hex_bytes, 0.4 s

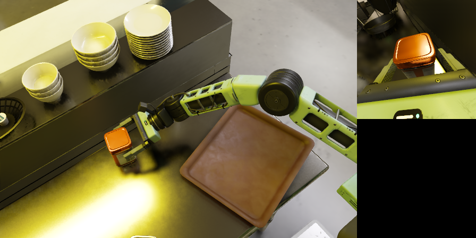R -239 960 538, -86 33 -38, -40 0 92, 100. Camera 1918, -4 84 54, 100 5 0

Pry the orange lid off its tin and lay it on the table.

8C17F6820804515800179
